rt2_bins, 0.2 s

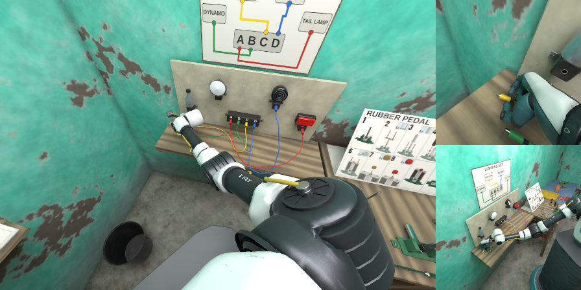R 696 -331 -3, 28 31 -91, 81 -58 5, 10, tips 18 29 106, 18 65 108, 6 43 74, -10 40 66, -21 39 60. Base. Head -41 48. Camera 70 -54 639, 48 -43 -76, -65 -76 2

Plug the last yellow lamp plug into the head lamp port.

0 128 128 128 128 128 128 228 128 128 128 128 128 128 128 128 128 128 128 128 128 128 128 128 128 128 128 128
